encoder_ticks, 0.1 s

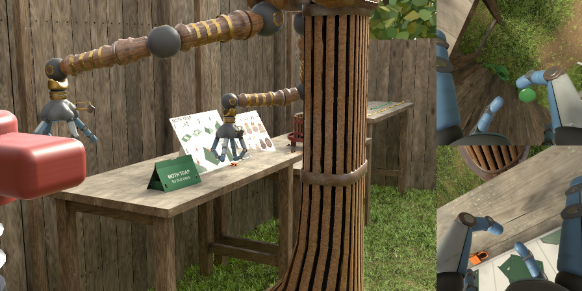R joints 79 46 -119 116 45 -85 35, 460 -209 57, -3 12 -99, 97 24 -1, 41, tips 0 -30 163, 144 0 159, 0 30 163, -146 0 157. L joints 70 81 -99 66 85 -78 -15, 679 702 249, 0 0 -100, -98 21 0, 46, tips 0 33 163, 147 0 157, 0 -33 163, -146 0 157. Torso joints 541. Base. Camera -731 2265 615, 44 -88 -17, -89 -45 -1
2950,2571,698,3365,2561,1076,2442,41,0,-30,163,144,0,159,0,30,163,-146,0,157,2839,2968,925,2794,3016,1161,1878,46,0,33,163,147,0,157,0,-33,163,-146,0,157,541,0,0,2048

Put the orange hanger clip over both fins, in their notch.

2950,2568,689,3347,2560,1098,2422,40,0,-30,163,146,0,157,0,30,163,-146,0,157,2839,2968,925,2794,3016,1161,1878,46,0,32,163,147,0,156,0,-33,164,-147,0,157,541,0,0,2048
